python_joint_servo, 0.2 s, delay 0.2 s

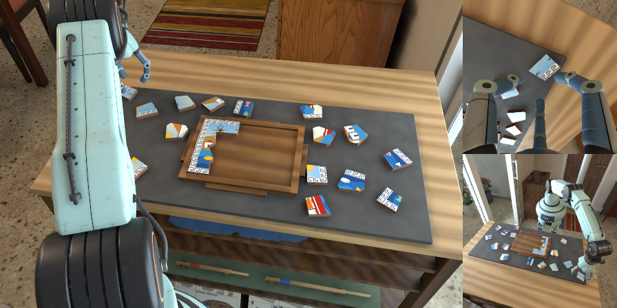R joints -30 61 44 -4 69 35, 581 339 69, -1 -1 -100, 100 -8 -1, 57, tips 0 -37 147, 31 18 147, -31 18 147. Torso joints 280. Base. Camera -158 -209 718, 63 22 -75, 28 -96 -5
arm.servo_j([-0.515, 1.064, 0.770, -0.070, 1.202, 0.613])
arm.gripper.move(0.057)
arm.move_thumb(0.000, -0.037, 0.147)
arm.move_index(0.031, 0.018, 0.147)
arm.move_middle(-0.031, 0.018, 0.147)
torso.move(0.280)
base.move(0.000, 0.000, 0.000)

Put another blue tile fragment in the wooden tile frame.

arm.servo_j([-0.531, 1.178, 0.621, -0.066, 1.231, 0.660])
